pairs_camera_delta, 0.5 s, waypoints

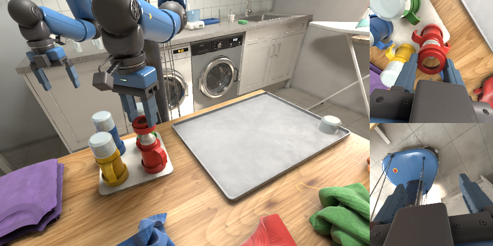R -440 -136 654, 7 81 59, -100 10 -1, 94. L -103 -12 444, 7 81 58, 90 21 -39, 47. Base. Camera 423, -7 -81 -58

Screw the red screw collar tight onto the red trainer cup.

R: position x=+0 y=+0 z=+0 | L: position x=+2 y=+18 z=+14 rotation rx=+0.0 ry=+0.1 rz=+0.1 grip=-10 | base forward=+0 left=+0 turn_left=+0.0
